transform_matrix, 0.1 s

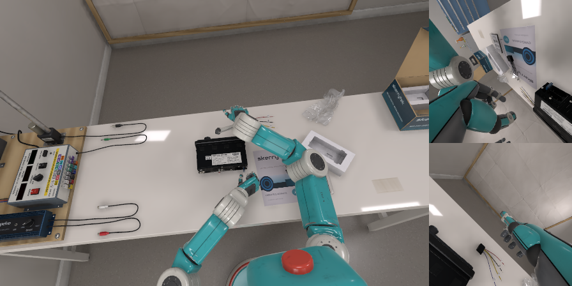R 444 -338 168, 19 -6 -98, 65 -74 17, 0, tips 42 63 53, 15 53 69, 3 55 73, -9 52 70, -21 45 60. L 310 -224 132, 66 -54 -52, 68 73 10, 10, tips 9 -17 82, 10 -45 83, 4 -29 49, -6 -27 44, -14 -25 40. Camera 181 4 808, 36 -33 -87, -77 -64 -7
right matrix: 0.739 0.647 0.188 0.444 0.666 -0.744 -0.057 -0.338 0.103 0.167 -0.981 0.168; gripper: 0.000; thumb: 0.042 0.063 0.053; index: 0.015 0.053 0.069; middle: 0.003 0.055 0.073; ring: -0.009 0.052 0.070; little: -0.021 0.045 0.060
left matrix: -0.323 0.681 0.657 0.310 0.424 0.725 -0.542 -0.224 -0.846 0.103 -0.523 0.132; gripper: 0.010; thumb: 0.009 -0.017 0.082; index: 0.010 -0.045 0.083; middle: 0.004 -0.029 0.049; ring: -0.006 -0.027 0.044; little: -0.014 -0.025 0.040

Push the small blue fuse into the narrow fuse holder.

right matrix: 0.739 0.647 0.188 0.445 0.666 -0.744 -0.056 -0.338 0.104 0.167 -0.980 0.147
left matrix: -0.323 0.681 0.657 0.310 0.424 0.725 -0.543 -0.225 -0.846 0.103 -0.523 0.112; thumb: 0.010 -0.017 0.082
